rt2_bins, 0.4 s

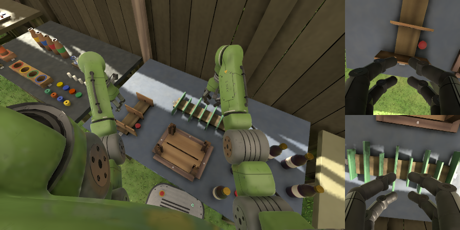R 577 -26 207, -1 -1 -100, 4 100 -1, 18, tips 18 -17 147, 18 17 147, -18 17 146, -18 -17 146. L 406 423 197, 0 0 -100, -4 -100 0, 17, tips 18 16 146, 18 -17 147, -18 -17 147, -18 17 147. Base. Camera 99 25 795, 49 16 -85, 32 -95 0

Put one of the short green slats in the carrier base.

0 120 68 88 128 128 116 218 128 128 128 128 128 128 128 128 128 128 128 128 158 68 112 129 129 121 220 128 128 128 128 128 128 128 128 128 128 128 128 128 128 128
